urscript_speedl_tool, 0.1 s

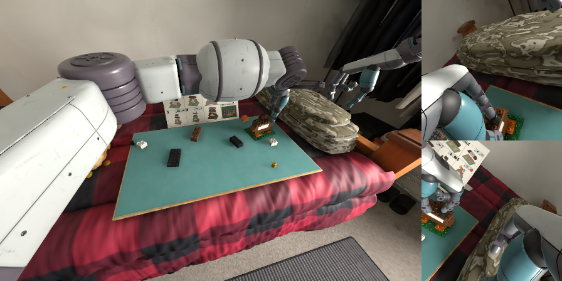R 481 238 489, 0 100 -1, -37 1 93, 27, tips 21 25 153, 22 91 155, 9 55 93. L 275 338 532, 1 100 1, -35 1 -94, 12, tips 21 -35 153, 23 -80 154, 9 -55 92. Camera 480, 0 68 74, 100 0 0

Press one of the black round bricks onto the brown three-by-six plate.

speedl(in_tool([0.000, 0.000, 0.000, 0.00, 0.00, 0.00]), a=5) # right
rq_move(197) # right
set_thumb([0.000, 0.000, 0.000]) # right
set_index([0.000, 0.000, 0.000]) # right
set_middle([0.000, 0.000, 0.000]) # right
speedl(in_tool([-0.002, 0.003, -0.022, 0.00, 0.00, 0.00]), a=5) # left
rq_move(227) # left
set_thumb([0.000, 0.000, 0.000]) # left
set_index([0.000, 0.000, 0.000]) # left
set_middle([0.000, 0.000, 0.000]) # left
